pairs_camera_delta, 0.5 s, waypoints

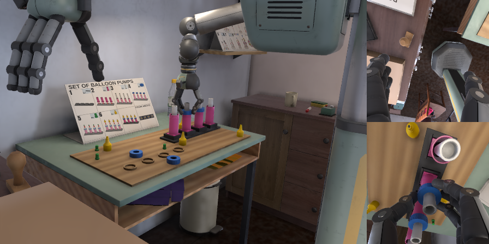R 16 -48 1269, -2 96 28, -94 -11 31, 36, tips 0 -25 144, 23 16 145, 0 28 147, -23 18 146. L -189 -73 518, -5 96 26, 47 -21 86, 126, tips 0 76 145, 23 -74 147, 0 -74 147, -23 -74 147. Base. Camera 398, 5 -96 -26

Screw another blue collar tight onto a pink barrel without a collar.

R: position x=+0 y=+0 z=+0 rotation rx=-0.2 ry=+4.5 rz=+1.4 grip=-15 thumb thumb_x=+0 thumb_y=+16 thumb_z=-5 index index_x=+0 index_y=-4 index_z=-1 middle middle_x=+0 middle_y=-16 middle_z=-4 ring ring_x=+0 ring_y=-7 ring_z=-3 | L: position x=+0 y=+0 z=+0 | base forward=+0 left=+0 turn_left=+0.0
